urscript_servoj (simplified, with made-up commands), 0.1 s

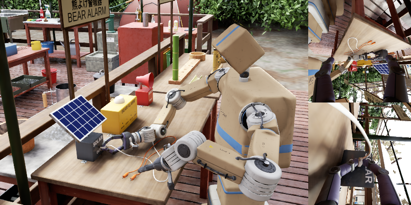R joints 65 25 -113 71 44 -17 75, 629 -106 57, 87 49 -1, 0 3 100, 2, tips 0 -9 145, 0 10 146. L joints 75 75 -59 114 -60 31 -27, 377 253 161, 16 -76 -63, 98 21 0, 126, tips 0 75 146, 0 -74 147. Torso joints 416. Base. Camera 416 1303 811, -1 -93 -35, -100 2 -1
right: servoj([1.1377, 0.4377, -1.9803, 1.2360, 0.7758, -0.2959, 1.3123])
right: rq_move(251)
right: set_thumb([0.000, -0.009, 0.145])
right: set_index([0.000, 0.010, 0.146])
left: servoj([1.3089, 1.3156, -1.0380, 1.9976, -1.0440, 0.5440, -0.4700])
left: rq_move(0)
left: set_thumb([0.000, 0.075, 0.146])
left: set_index([0.000, -0.074, 0.147])
set_torso([0.416])
set_base([0.000, 0.000, 0.0000])

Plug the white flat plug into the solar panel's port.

right: servoj([1.1384, 0.4358, -1.9779, 1.2284, 0.7707, -0.2923, 1.3173])
right: rq_move(255)
right: set_thumb([0.000, 0.022, 0.123])
right: set_index([0.000, -0.035, 0.109])
